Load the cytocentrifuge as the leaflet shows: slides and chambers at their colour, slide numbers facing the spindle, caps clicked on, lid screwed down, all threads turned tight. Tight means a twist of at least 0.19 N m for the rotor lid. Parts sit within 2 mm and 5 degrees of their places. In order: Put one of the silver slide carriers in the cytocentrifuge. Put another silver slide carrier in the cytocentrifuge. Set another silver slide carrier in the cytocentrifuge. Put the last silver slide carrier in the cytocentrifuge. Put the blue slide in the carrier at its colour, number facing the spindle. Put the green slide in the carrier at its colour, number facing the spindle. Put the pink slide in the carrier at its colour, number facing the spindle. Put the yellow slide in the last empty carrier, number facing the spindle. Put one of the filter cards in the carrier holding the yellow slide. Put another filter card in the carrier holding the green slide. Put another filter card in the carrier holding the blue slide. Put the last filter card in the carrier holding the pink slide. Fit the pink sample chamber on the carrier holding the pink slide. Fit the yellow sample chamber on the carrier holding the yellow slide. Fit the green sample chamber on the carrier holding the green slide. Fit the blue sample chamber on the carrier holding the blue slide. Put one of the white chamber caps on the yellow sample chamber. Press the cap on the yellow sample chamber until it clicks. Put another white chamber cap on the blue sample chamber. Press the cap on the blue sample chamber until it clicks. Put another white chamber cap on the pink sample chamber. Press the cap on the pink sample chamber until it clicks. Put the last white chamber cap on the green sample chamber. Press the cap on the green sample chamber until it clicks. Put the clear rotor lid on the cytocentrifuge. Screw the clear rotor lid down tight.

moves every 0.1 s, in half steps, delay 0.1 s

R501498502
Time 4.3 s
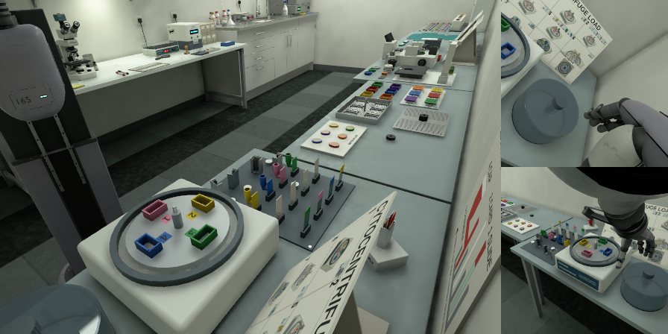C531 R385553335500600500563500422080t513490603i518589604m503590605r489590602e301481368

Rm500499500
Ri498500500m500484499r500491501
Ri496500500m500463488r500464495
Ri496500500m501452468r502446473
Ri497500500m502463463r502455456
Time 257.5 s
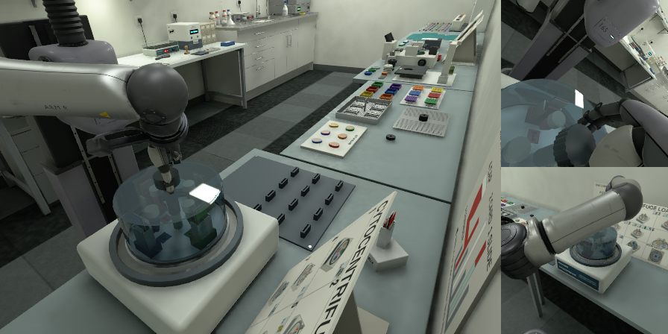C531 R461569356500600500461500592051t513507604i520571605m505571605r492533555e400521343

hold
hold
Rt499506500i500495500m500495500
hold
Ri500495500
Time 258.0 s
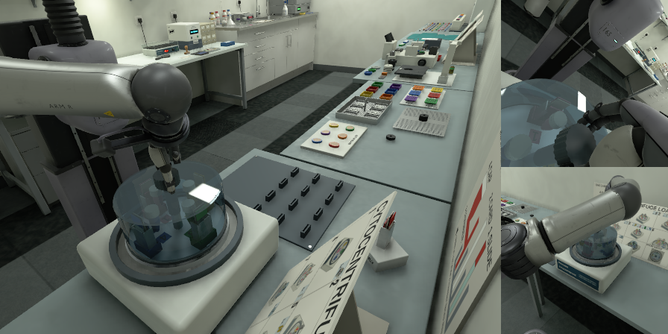C531 R461569356500600500459500591049t513508604i520571605m505570605r492533555e401521343

R499498503500502500500t500499500i500495500m500495500
Rt500499500i500495500m500495500
R499498504i500495500m500495500
R499498504500502500500i500495500m500495500
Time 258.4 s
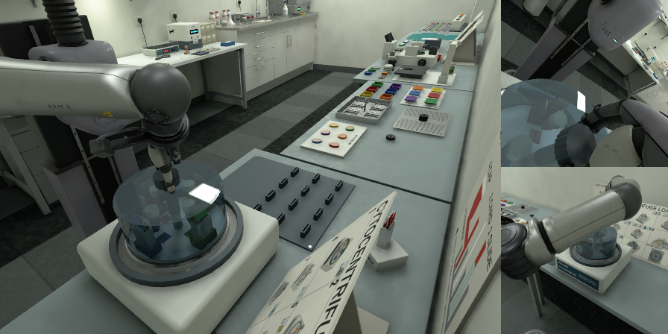C531 R461569356500600500460500592041t512509604i520563605m505563605r492533555e400521343

R499498504500506500500i500495500m500495500
R501498502500520500500i500500499m501495500
R501498502498540501500t500504500i500499500m500499500
R500500500498574501500t501509500i499497500m500498499r500500499
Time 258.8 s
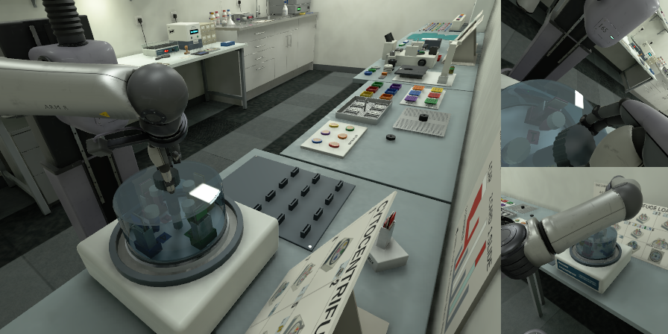C531 R461569356500600500466500594040t512508604i520561605m505560606r492533555e399521343

R500500500500602500500t502513499i499494499m500496498r500500497
R498498501500622500500t503511499m500495498e395490475
R496498501500634500500t504512499i499493498m500493498
R497498503500638500500t505511499r500500498
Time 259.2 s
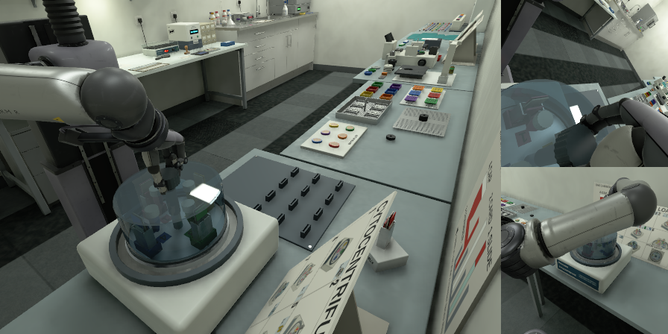C531 R461569356500600499526501597037t510510604i520561605m505561605r492534552e387519339

R495498504501638497500r500500498e399472503
R496498506501630497500t506511499r500500498
R495498508501622497500
R495498508502614499500t507511499m500493498r500500498
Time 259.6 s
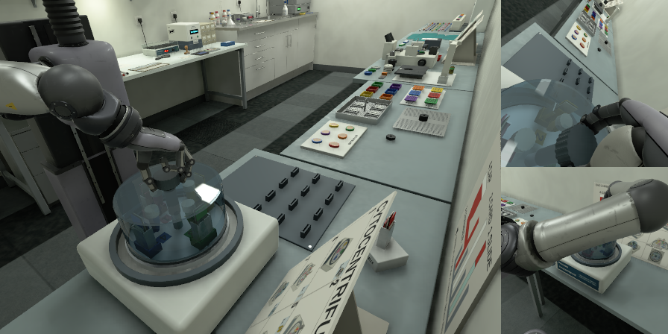C531 R461569355499600499588501548037t510511604i520561605m505561605r492534550e370514339

R495498510502606499500
R495498510500602500500e542352615
R495498510500600500500r500501499e572348650
R494498507500602500500e590370669
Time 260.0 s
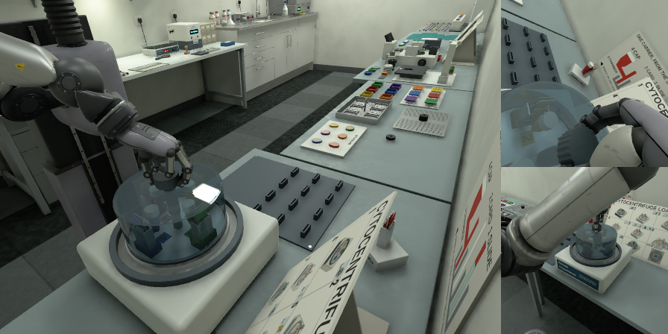C531 R461569356500600500599500486037t511511604i520561605m505562606r492534549e370495351

R495498504500606500500e591410662
R494498500498618501500t503508499r500501499e592446645
R493500498496630501500
R491500499496638501500t500505499i499494499e592496594
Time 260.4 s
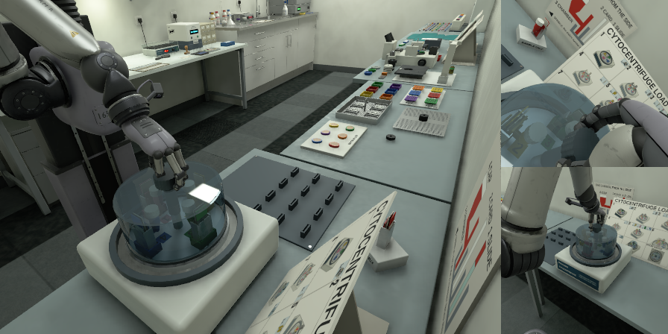C531 R462569356500600501571501429035t515515604i520560605m506565606r492535548e385477377

R491500503498640501500r500501499e589514568
R489500506498640501500t497505500i499493499m499488497e587528545
R490500508499638503500t496505500m499489497e588538530
R491500510499638503500m499488497e586546515
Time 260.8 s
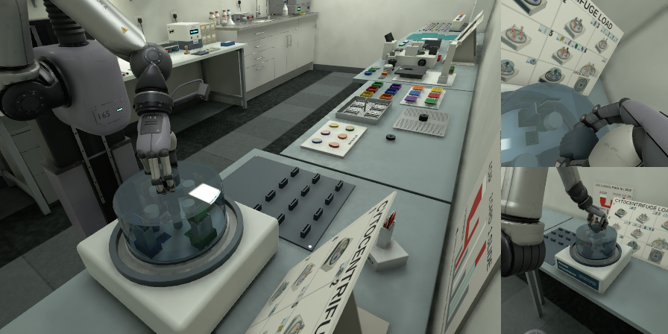C531 R462569355501600500495500400035t517514604i521561605m506564606r492536547e401478391

R491500512501638502500e582554502
R492500514501636502500t495506499e573558490
R493500515501626502500e561556480
R495500517501600504500t493507499
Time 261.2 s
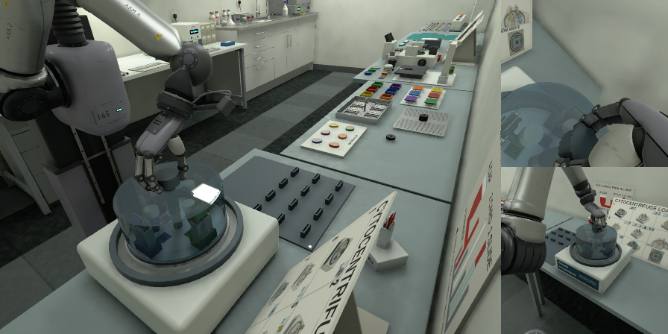C531 R461569354501600499424501435036t517513605i521561605m506563606r492536547e414486392

R497500516501572504500
R500500517503542501500
Rt492507499i499494499
hold
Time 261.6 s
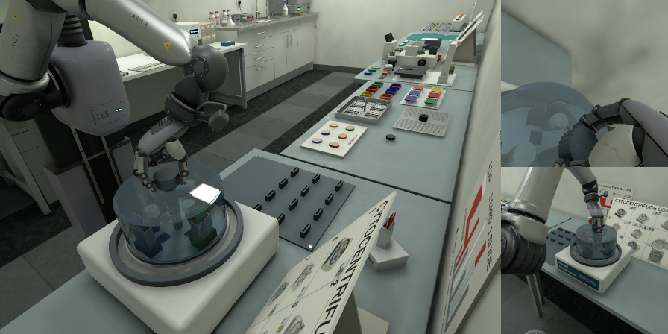C531 R460569354500600499404500471036t517513605i521560605m506563606r492536547e420493388

R502500516501500502500
Rt491507498m499489496
Rt494505499i499496499m500492497
Rt499502500i500499500m500498500
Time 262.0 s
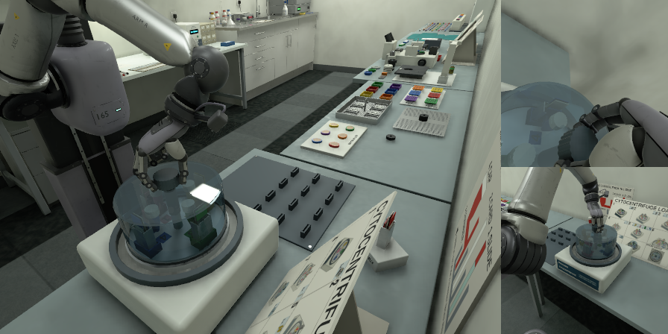C531 R460569354500600499404500473036t516513605i521560606m506563606r492536547e421493388

R502500516503498501500t501499500i500501500m500501500
R501500515503496501500t501498500i500502500m499502500
R500500513502492499500t500496500i499502500m500503500
R501500508500478500500t500495500i499503500m500505500
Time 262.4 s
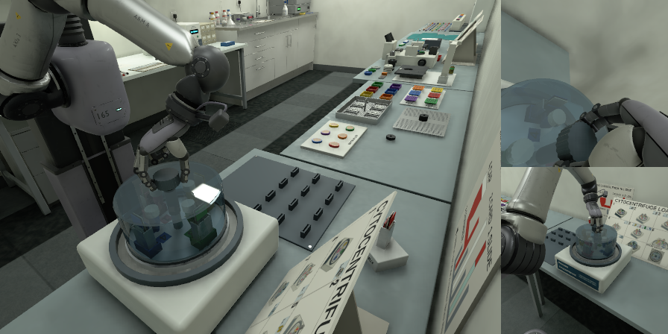C531 R461569356500600500404500471041t516511604i522565606m506565606r492536547e421493388

R501498504500456500500t498495500i498508499m500507499r500499504
R501498504500424500500t497498500i498508499m500505499r500498506e472468523
R501498504500396500500i498505499r500498507
R499498504498376501500i499500500e440446522
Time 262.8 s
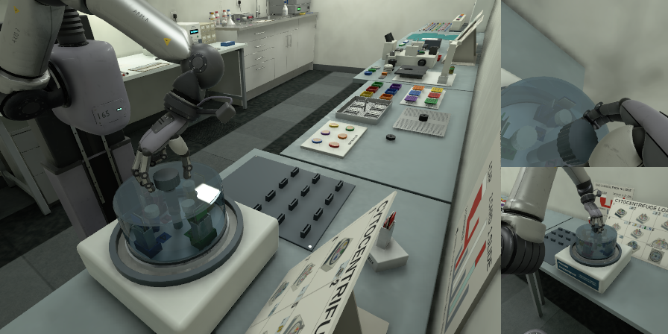C531 R461570356500600500417500444052t514507605i520573605m506572605r492534551e419490391

R499498504498366501500t499501500m500499500r500500503
R499498504498362501500r500500502e422448501
R499498504498362501500
R499498504500362500500e413462472
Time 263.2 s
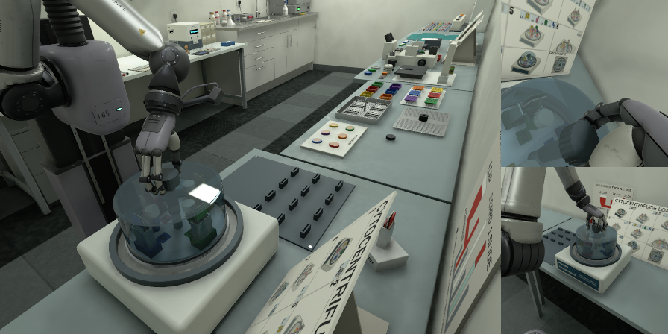C531 R461569356500600499483499401051t513507605i519572605m506571605r492534555e407481394

R500500506500362500500
R500500506500362500500e415486435
R500500506500366500500
R499500504500380500500
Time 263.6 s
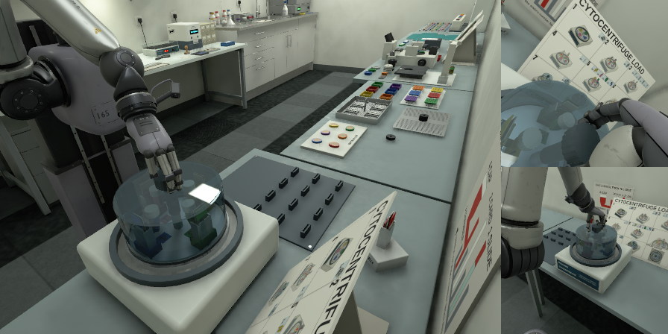C531 R461569357500600499561499421051t513508605i519571605m506571605r492534555e393476387

R499500503500394500500
R501500504498404501500
R503500503497406499500e408620329
R503500501500404500500
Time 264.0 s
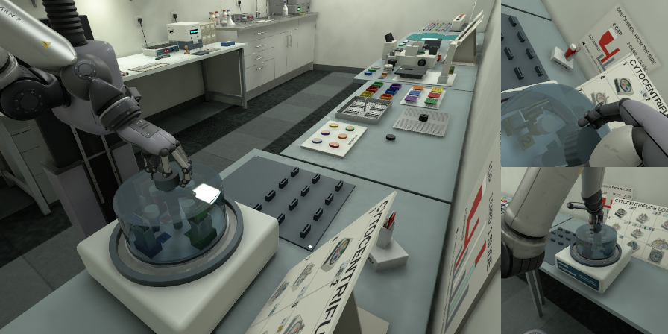C531 R461569357500600499597500474051t513508605i519571605m506571605r492534555e378481367

R499498496500402500500
R497498497500396500500
R498498501499390498500
R501498502499378498500
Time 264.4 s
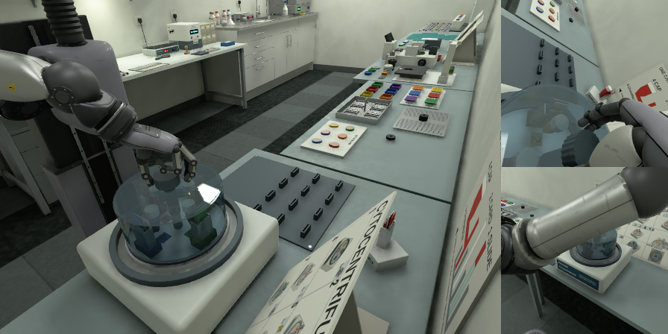C531 R461570357500600500595500532051t513508605i519571605m506571605r492534555e368506343

R501498502499370498500
R501498504501362497500
R502498506502360499500e606532504
R503498508502362499500
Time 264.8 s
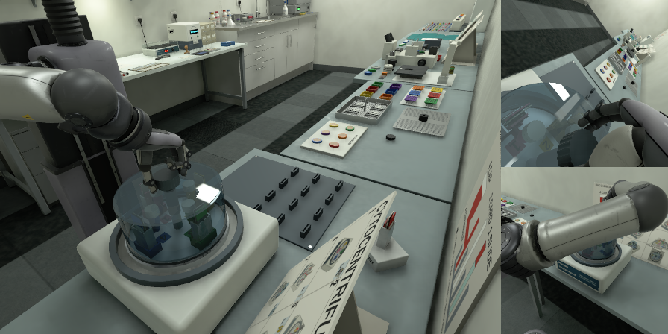C531 R461570357500600500545500589051t514507605i519571605m506571605r492534555e377517338

R503498508500368500500t498501500
R503498508500390500500
R502498506500416500500t496503500
R500498506498450501500t497504500
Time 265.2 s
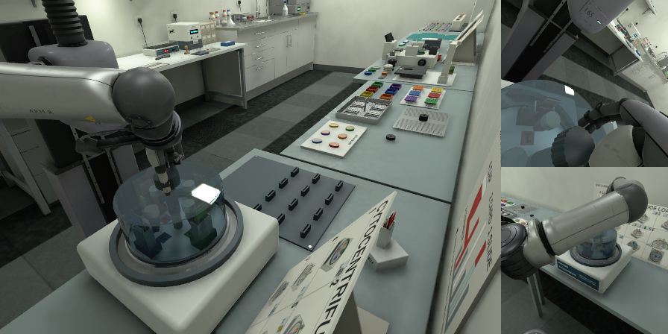C531 R461569357501600501480499598054t514505605i519571605m506571605r492534555e396520341

R499498504498476501500t496505500
Rt498505500
Rt498506500
hold
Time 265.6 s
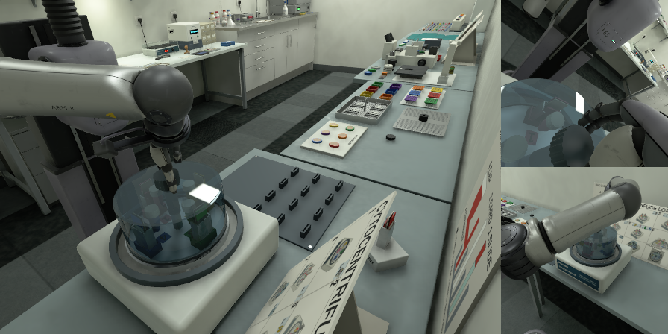C531 R461569357500600502459498591053t512505605i519571605m506571605r492534555e401521344

Rt499506500
hold
Rt499507499
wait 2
R499498503496500499500t499507500
R499498498
R498498494494500500500t499507500
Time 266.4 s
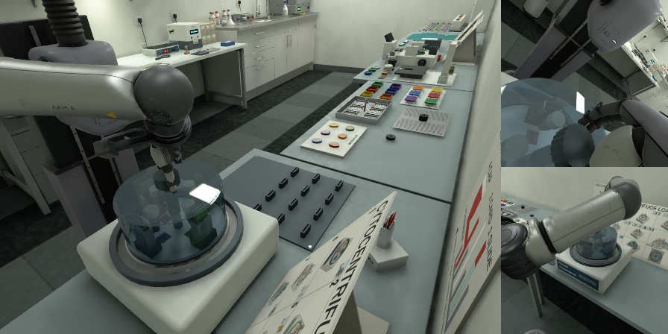C531 R461570357500600501459499591051t512507604i519571605m506571605r492534555e401521344

R497498492
hold
hold
Rt502502500
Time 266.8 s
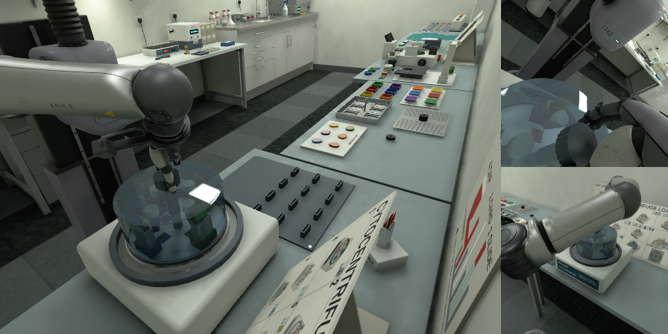C531 R461570356500600499459500591047t510511604i519571605m506571605r492534555e401520344

Rt502501500
Rt502500500
Rt502502500i501496500m500496500
Rt502500500i501495500m500495500
R499498503498502501500t501500500i500495500m500495500
Ri500495500m500495500
R499498503500502500500i500495500m500495500
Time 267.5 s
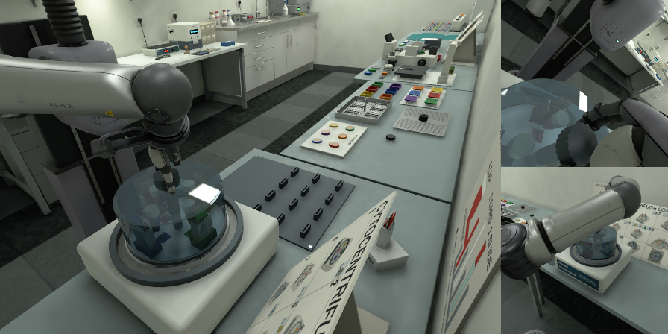C531 R461570355500600499459501591044t512511604i520568605m506567605r492534555e401520344

R501498502500502500500i500495500m500495500
Ri500495500m500498500
R501498502500502500500t501504500i500499500
R501498502500506500500t501509500i499498500m499497499r500500499
R501498502500520500500t501512499i499496499m499495498r500500497
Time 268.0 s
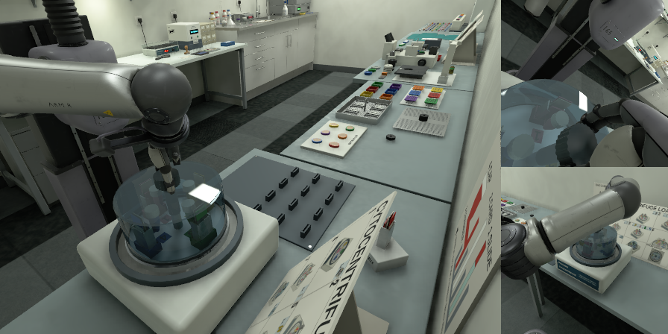C531 R461569356500600499460501592040t512510604i520563605m506563606r492534555e401520344

R501498502500542500500
R499498503500574500500i499493499m500493498e440498477
R499498503500602500500r500500498
R499498503500622500500r500500498
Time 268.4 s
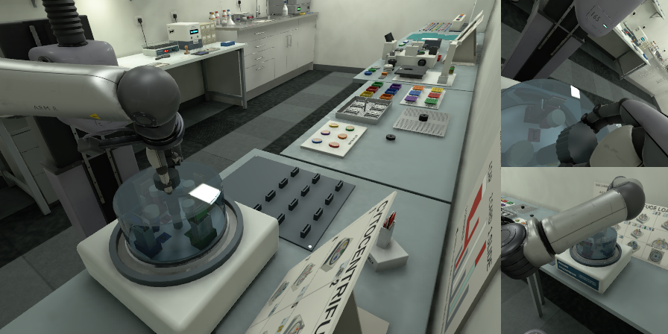C531 R461569355499600499481501598038t512512604i520563605m505563605r492534553e396520342

R499498503500632500500t502511499i500494499m500494499r500500498
R499498503499638498500e390480491
R499498503501638497500t503511499r500500498
R499500503501634497500
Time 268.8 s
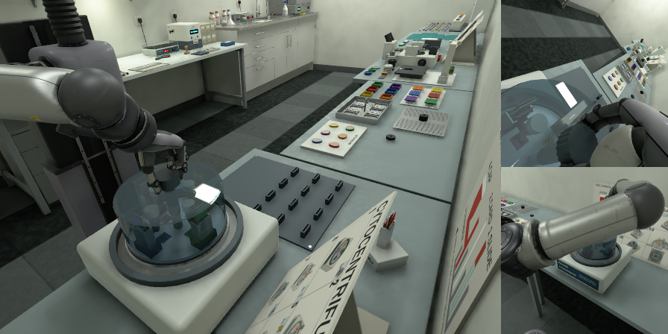C531 R461569355498600499545502589038t511512604i520563605m505563605r492534551e378517338

R499500504501628497500
R499500504499620498500i499494499r500501498
R498498505499612498500
R498498505500606500500
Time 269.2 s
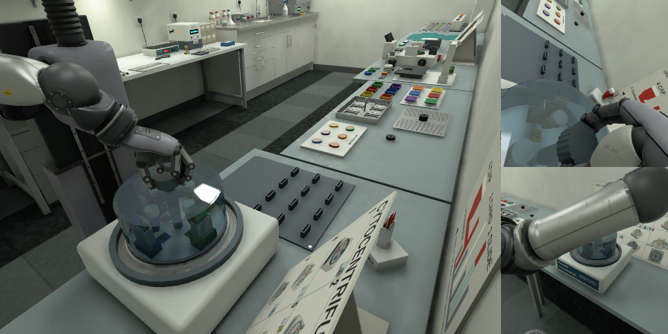C531 R461570355499600500598501521038t510512604i520563605m505563605r492534549e368505343

R498498505500604500500t505511498r500501499
R497498503500604500500
R497498503497608499500t507511499m500493498e606416685
R497498503498620501500
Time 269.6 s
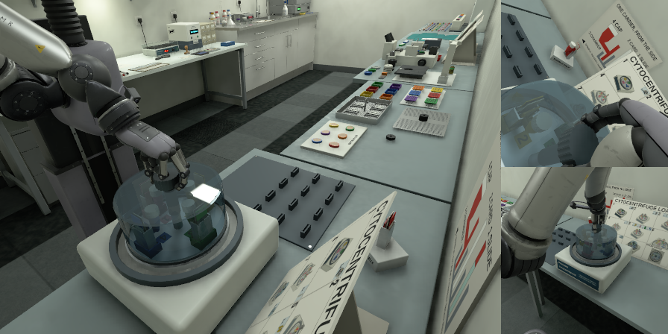C531 R461570355499600502592501460038t509513604i520563605m505564606r492535547e380481368

R499498503498630501500
R499498503498638501500
R499498504498638501500e588522566
R500500506498638501500e583534536
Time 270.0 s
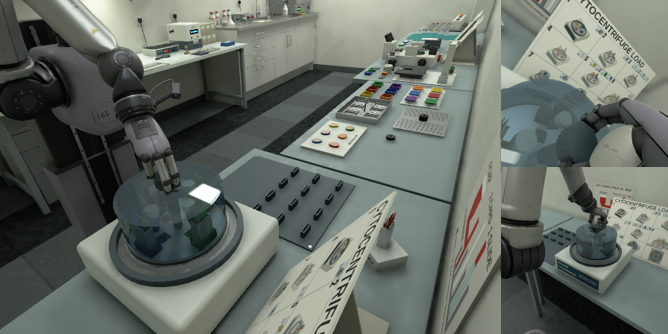C531 R460570355501600502540502408038t513513604i520564605m505563605r492536547e396476391

R502500506498638501500e580544505
R502498506499638503500e575552477
R502498506501638502500
R501500504501634502500t502510499i499493499r500501500e567558469
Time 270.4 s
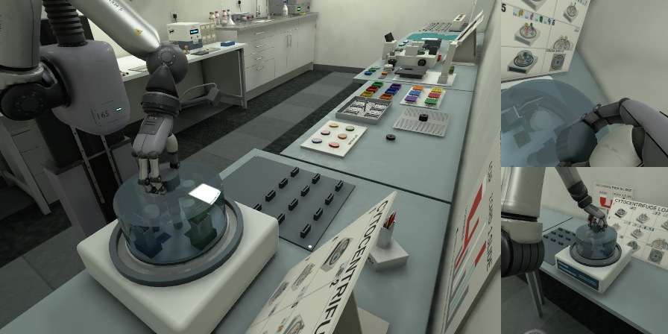C531 R460570355502600500459501409038t513513604i520563605m505563605r492536547e409482394

R503498503501618502500
R503498503501592502500
R503498503501562502500
R503498503499534503500
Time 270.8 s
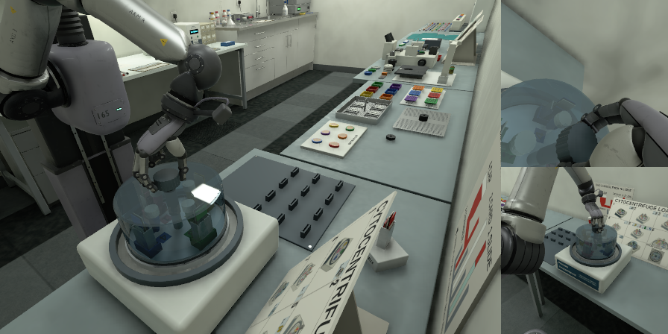C531 R460570355502600500409502458038t513513605i520563605m505563605r492536547e419491389

hold
hold
hold
R503498501500498500500t501508499i499495499m500495499
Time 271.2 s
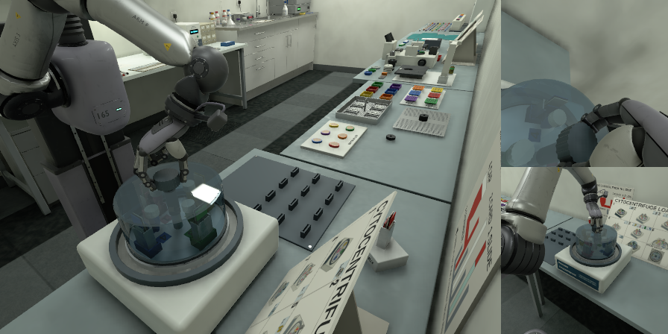C531 R460570355501600499404501473038t513513604i520564605m505563605r492537547e421493388

Rt500503500i500498500m500498500
Rt500499500i500501500m500501500
R501498502500494500500t500498500i500502500m500502500
R501498502500478500500t500497500i500503500m500503500
R501500502500458500500t501496500i500504500m500504500e486482507
R501498502500426500500i500505500m500507500r500498503
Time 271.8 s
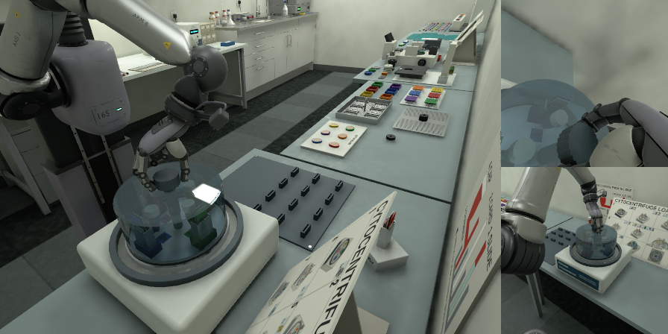C531 R461570355501600499406501466043t512510605i520566605m505566606r492537547e420492389

R499498503500398500500t500498500m500505500r500499504
R499498503500378500500r500499504e441448519
R499498503501368502500r500499505
R499498503500364500500r500499504e420450495
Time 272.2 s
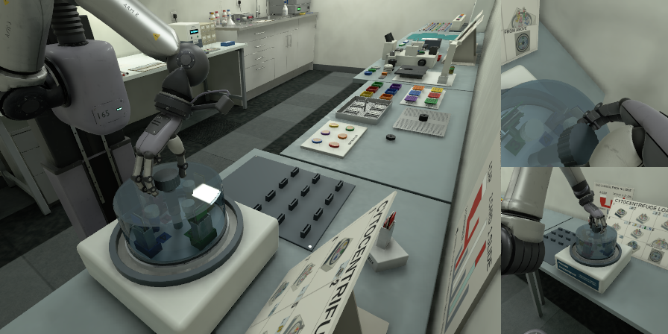C531 R461570355502600500442501418050t513508605i520571605m505571606r492535551e414486392

R501498502500362500500r500499504
R499498504500362500500e412464468
R501498504500362500500
R499500504500362500500e411488430
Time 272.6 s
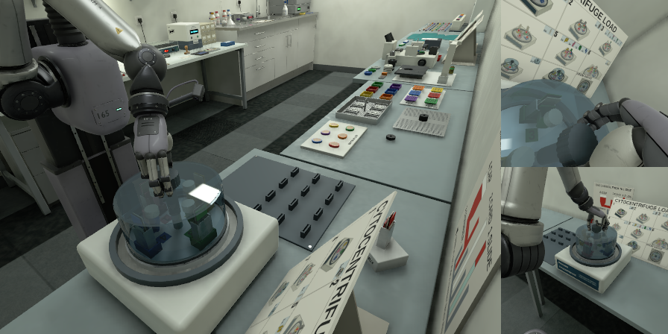C531 R461570355501600501511501401051t513507605i520571605m505571606r492534555e400478390

R501500504500364500500
R499500504499376498500
R501498502499388498500e406560360
R501500502500396500500
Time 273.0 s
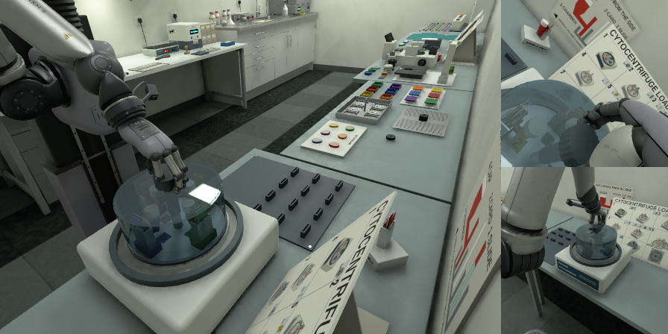C531 R461570356499600501585501447051t513507605i520571605m505571606r492534555e384478375

R502500499500398500500e410636337
R501500497500398500500
R499498496499394498500
R497496499499388498500
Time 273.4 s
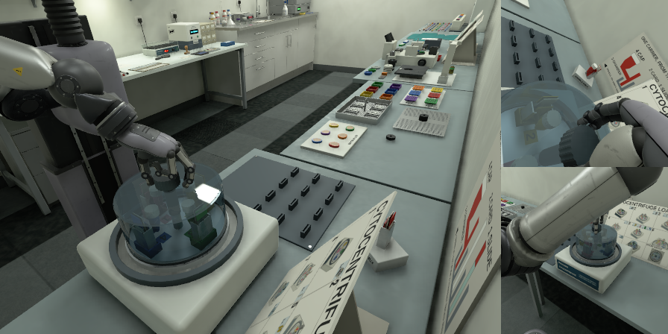C531 R461570356498600501600502505051t513507605i520571605m505571606r492534555e370497349

R498498501499382498500
R501498502499372498500
R501498502501366497500
R501498504502360499500
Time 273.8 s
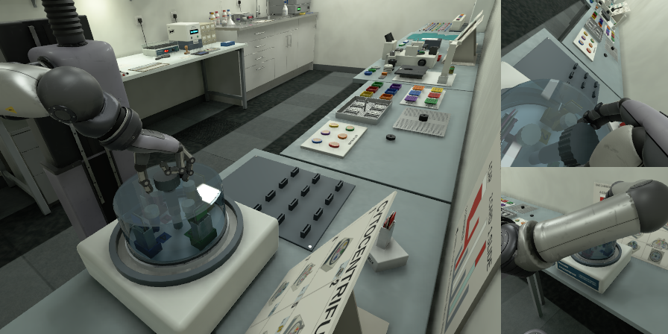C531 R460570355498600499579502561051t513507605i520571605m505571606r492534555e372514339

R502498506502360499500e610528509
R502498506502364499500
R499498504502376499500
R499498503500402500500
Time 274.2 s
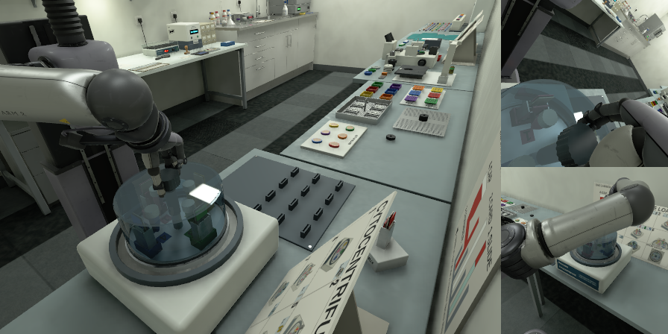C531 R461570355499600499498501600051t513507605i520571605m505571606r492534555e390520340

R499498503500430500500
R499498503500462500500
hold
hold
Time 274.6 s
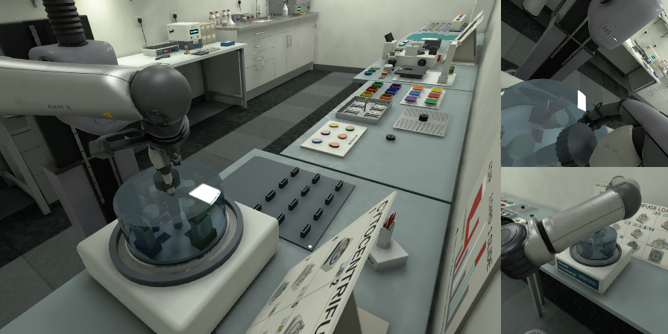C531 R461570355500600500460500592051t513507605i520571605m505571606r492534555e400521343

R499498503498500501500
hold
Rt500505500i500495500m500495500
hold
Ri500495500m500495500
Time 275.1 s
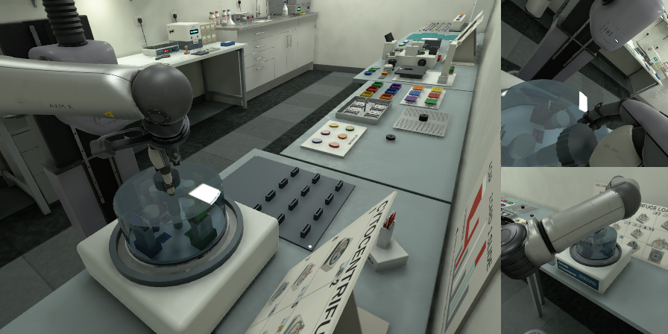C531 R461570355499600499459500591051t513507605i520571605m505571606r492534555e401520344

R501498502500502500500t500504500i500495500m500494500
Rt500504500i500495500m500494500
Rt500499500i500497500m500494500
R499500503500502500500t500506499i499496499m500497498
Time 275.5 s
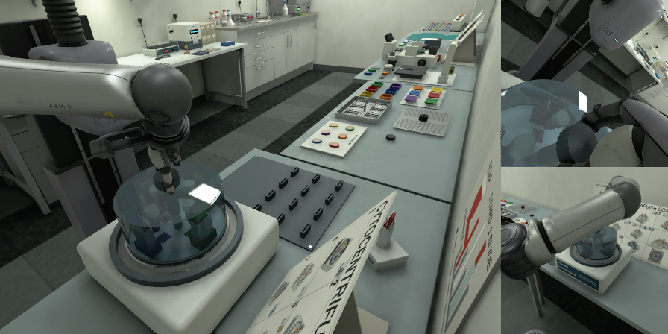C531 R461569355499600499460500592039t513512605i520564606m505564606r492534555e401520344

Rt501518497i499492498m500492497r500500498
R501500502500508500500t502529493i498487497m499488496
R501498502500522500500t503529492i499486497m499487496r500500497
R501498502500544500500t503529492i498485497m499485496
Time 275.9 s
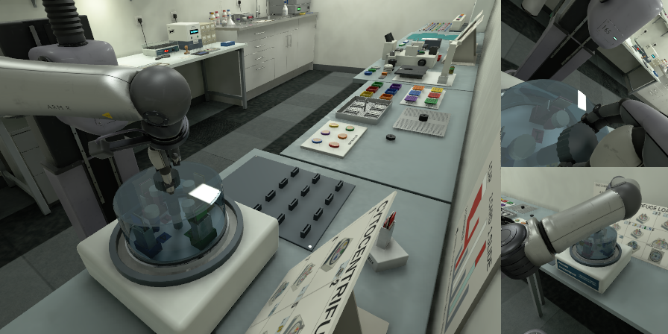C531 R461570355499600499463500593036t512514604i520563605m505563605r492534554e400521343

R499498504497576499500r500500498
R499498503498602501500r500500498e416494473
R501498502500620500500r500500498
R501498502500628500500
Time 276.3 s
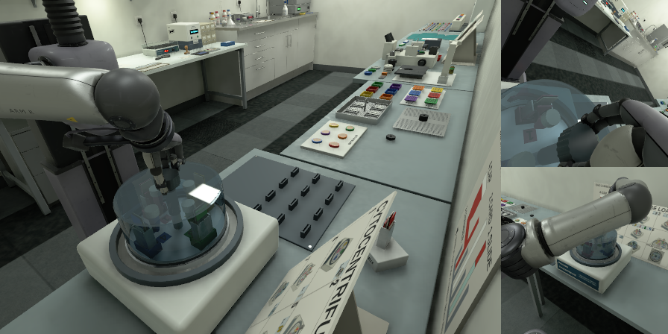C531 R461570355499600499508501600036t512514605i520563605m504563605r492534551e392519340

R501498502500632500500r500500498
R499500503499632498500e403472502
R499500503499630498500
R501500502501626497500r500501498
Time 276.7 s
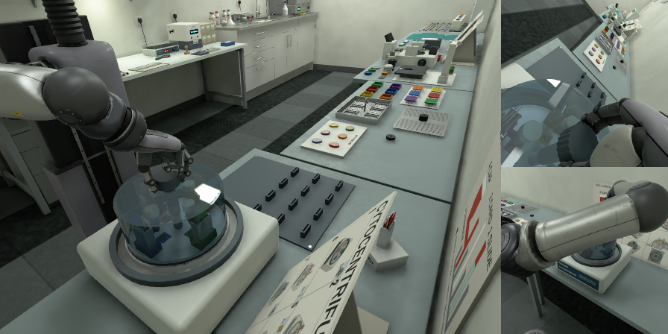C531 R461570355498600499576502564036t512514604i520563605m504563605r492534549e374516339

R501500504501618497500e480396556
R501500504500612500500
R499500504500608500500
R499498503500606500500t505529492r499501499e581348662
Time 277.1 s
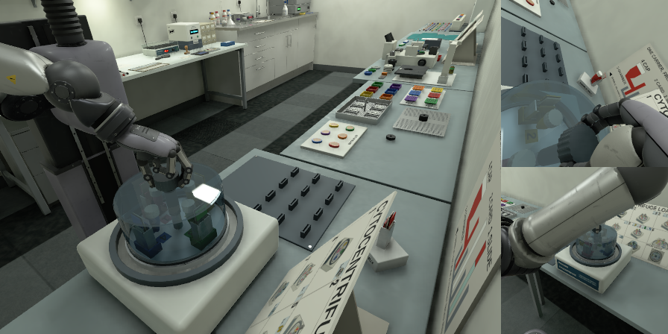C531 R461570355499600501600501499036t510514604i520562605m504563605r492535547e369500347

R498498501500606500500
R498498501498614501500
R498498501498624501500
R498500501498632501500e594488628
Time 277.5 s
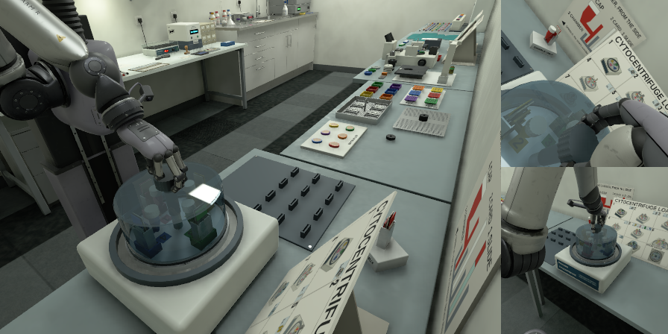C531 R461570355500600502579501439036t511514604i520563605m504563606r491536547e384477376

R499500503498634501500
R499500503498634501500e580524556
R499500504499634503500e579532531
R499500504501632502500e575540502
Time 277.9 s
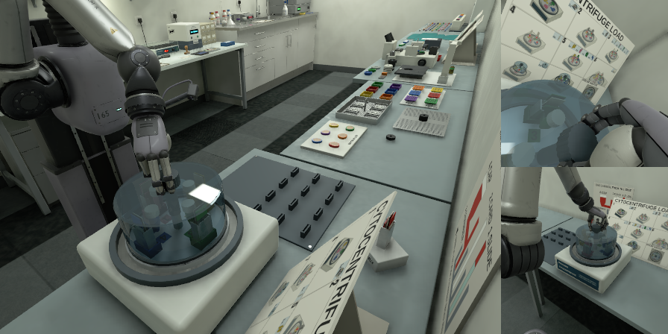C531 R461570355501600501511501401036t512514605i520563605m504562606r491536547e400477394

R499500504501630502500e570546476
R499500504500628500500
R501500504500620500500e560552472
R501500504501596502500
